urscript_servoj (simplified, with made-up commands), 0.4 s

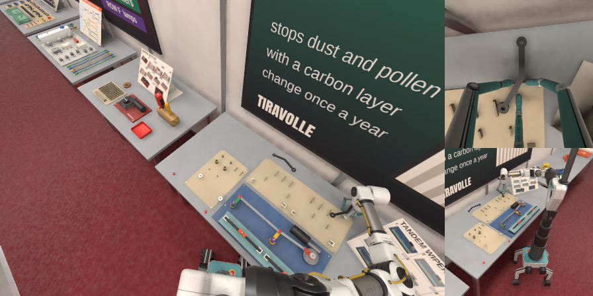R joints 22 63 -30 73 67 -78 159, 456 -656 8, -1 0 -100, -95 -31 1, 35, tips 0 -23 200, 21 12 199, -20 12 200. Torso joints 476. Base. Camera 46 -3 1179, 55 8 -83, 13 -99 -1
servoj([0.3809, 1.1049, -0.5279, 1.2752, 1.1760, -1.3568, 2.7810])
rq_move(204)
set_thumb([0.000, -0.023, 0.200])
set_index([0.021, 0.012, 0.199])
set_middle([-0.020, 0.012, 0.200])
set_torso([0.476])
set_base([0.000, 0.000, 0.0000])

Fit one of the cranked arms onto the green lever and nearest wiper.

servoj([0.3806, 1.1047, -0.5280, 1.2745, 1.1757, -1.3556, 2.7808])
rq_move(222)
set_thumb([0.000, -0.016, 0.200])
set_index([0.016, 0.009, 0.199])
set_middle([-0.014, 0.008, 0.200])
